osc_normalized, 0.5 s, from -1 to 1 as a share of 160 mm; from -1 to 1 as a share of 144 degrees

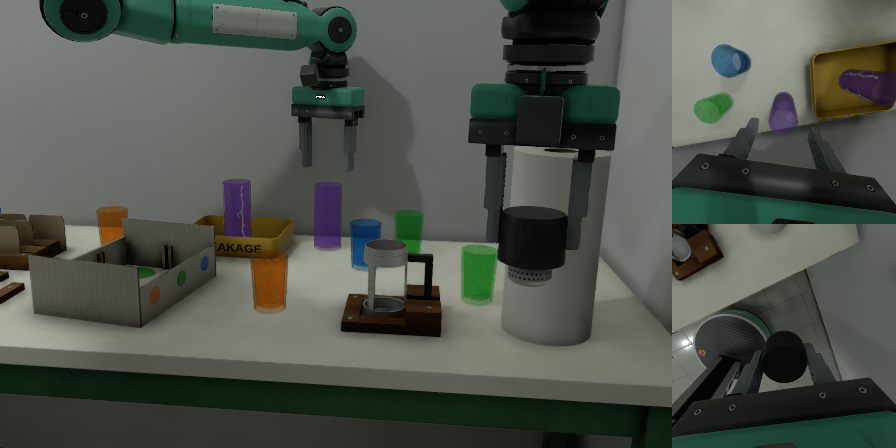R 482 -247 181, 0 0 -100, 50 -87 0, 53. L 705 295 148, 0 0 -100, -38 93 0, 67. Base. Camera -6 -561 326, 63 74 -25, 76 -65 1

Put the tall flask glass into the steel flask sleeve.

[-0.001, 0.002, 0.001, 0.000, 0.000, 0.000, 0.17, 0.005, 0.001, -0.081, 0.000, 0.000, 0.000, -0.22, 0.000, 0.000, 0.000]
